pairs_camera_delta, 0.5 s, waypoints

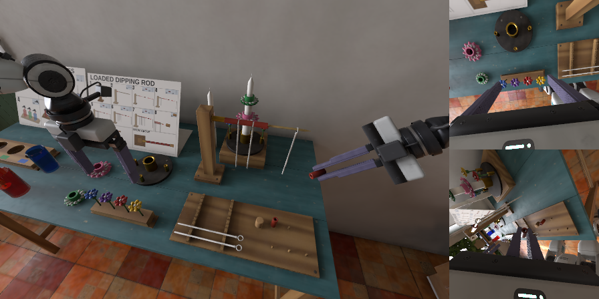R 241 57 462, -69 41 60, 37 91 -19, 15. L -303 62 494, 0 73 68, 98 15 -16, 128. Base. Camera 554, 0 -73 -68

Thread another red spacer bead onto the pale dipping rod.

R: position x=+50 y=-74 z=+13 rotation rx=-32.6 ry=+19.5 rz=+28.8 grip=-15 | L: position x=+0 y=+0 z=+0 | base forward=+0 left=+0 turn_left=+0.0
